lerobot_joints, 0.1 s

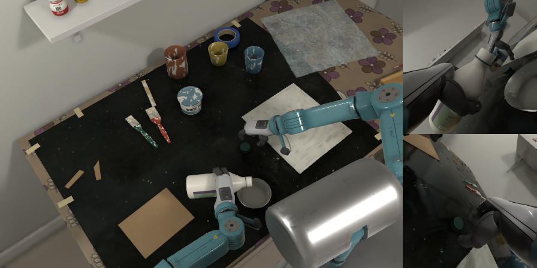R joints 96 53 -119 93 -142 16 -133, 591 -263 44, 22 0 -98, 82 55 18, 30, tips 15 16 124, 15 79 126, 6 43 69. L joints 64 19 -96 108 -26 -66 85, 508 -61 92, 60 -23 -77, -66 40 -64, 36, tips 15 -17 122, 21 -71 122, 3 -66 127. Torso joints 259. Camera 9 305 1222, 49 -31 -81, -60 -80 -6
{"right_j1.pos": 95.5, "right_j2.pos": 53.5, "right_j3.pos": -119.1, "right_j4.pos": 93.4, "right_j5.pos": -142.4, "right_j6.pos": 16.0, "right_j7.pos": -132.6, "right_grip.pos": 31, "right_thumb_x.pos": 14.6, "right_thumb_y.pos": 16.5, "right_thumb_z.pos": 124.1, "right_index_x.pos": 15.2, "right_index_y.pos": 78.7, "right_index_z.pos": 125.5, "right_middle_x.pos": 6.4, "right_middle_y.pos": 43.3, "right_middle_z.pos": 68.9, "left_j1.pos": 64.2, "left_j2.pos": 19.5, "left_j3.pos": -96.5, "left_j4.pos": 107.7, "left_j5.pos": -25.8, "left_j6.pos": -65.7, "left_j7.pos": 85.1, "left_grip.pos": 38, "left_thumb_x.pos": 14.8, "left_thumb_y.pos": -16.9, "left_thumb_z.pos": 122.3, "left_index_x.pos": 20.7, "left_index_y.pos": -70.7, "left_index_z.pos": 122.2, "left_middle_x.pos": 2.8, "left_middle_y.pos": -65.7, "left_middle_z.pos": 127.1, "t1.pos": 258.5}

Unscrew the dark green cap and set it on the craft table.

{"right_j1.pos": 99.7, "right_j2.pos": 60.7, "right_j3.pos": -121.2, "right_j4.pos": 97.8, "right_j5.pos": -140.9, "right_j6.pos": 15.1, "right_j7.pos": -134.4, "right_grip.pos": 32, "right_thumb_x.pos": 14.8, "right_thumb_y.pos": 15.7, "right_thumb_z.pos": 124.0, "right_index_x.pos": 15.2, "right_index_y.pos": 79.4, "right_index_z.pos": 125.5, "right_middle_x.pos": 6.4, "right_middle_y.pos": 43.3, "right_middle_z.pos": 73.9, "left_j1.pos": 66.7, "left_j2.pos": 18.0, "left_j3.pos": -98.3, "left_j4.pos": 109.0, "left_j5.pos": -25.2, "left_j6.pos": -70.4, "left_j7.pos": 78.6, "left_grip.pos": 23, "left_thumb_x.pos": 19.8, "left_thumb_y.pos": -62.4, "left_thumb_z.pos": 107.3, "left_index_x.pos": 20.5, "left_index_y.pos": -54.0, "left_index_z.pos": 119.3, "left_middle_x.pos": 4.8, "left_middle_y.pos": -41.6, "left_middle_z.pos": 116.9, "t1.pos": 258.8}
